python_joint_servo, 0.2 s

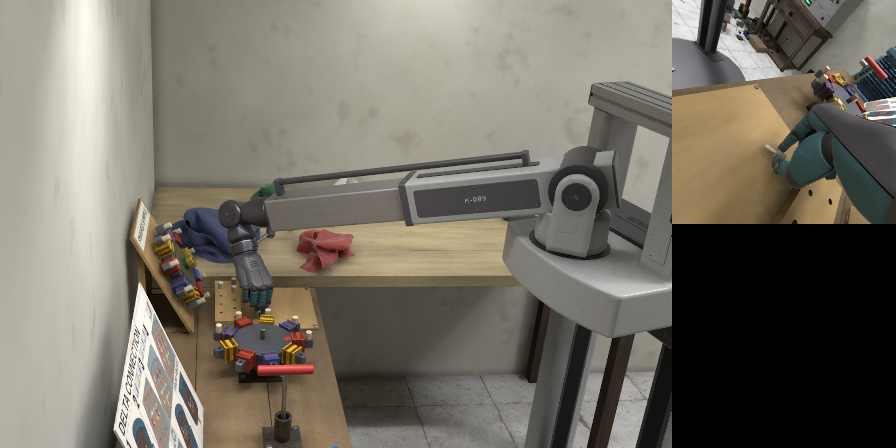R joints 45 73 308 22 -102 -143, 556 -422 16, 0 0 -100, -13 99 0, 0, tips 15 39 122, 16 62 122, 6 33 78, -8 30 70, -17 31 62. Torso joints 715. Base. Camera 1131 1182 986, -39 -83 -40, -91 40 7
arm.servo_j([0.779, 1.272, 0.308, 0.387, -1.788, -2.491])
arm.gripper.move(0.000)
arm.move_thumb(0.015, 0.039, 0.122)
arm.move_index(0.016, 0.062, 0.122)
arm.move_middle(0.006, 0.033, 0.078)
arm.move_ring(-0.008, 0.030, 0.070)
arm.move_little(-0.017, 0.031, 0.062)
torso.move(0.715)
base.move(0.000, 0.000, 0.000)

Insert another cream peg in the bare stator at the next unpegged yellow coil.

arm.servo_j([0.796, 1.271, 0.300, 0.441, -1.744, -2.391])
arm.move_thumb(0.015, 0.044, 0.120)
arm.move_index(0.017, 0.058, 0.121)
arm.move_middle(0.006, 0.034, 0.079)
arm.move_ring(-0.008, 0.029, 0.069)
arm.move_little(-0.016, 0.031, 0.063)
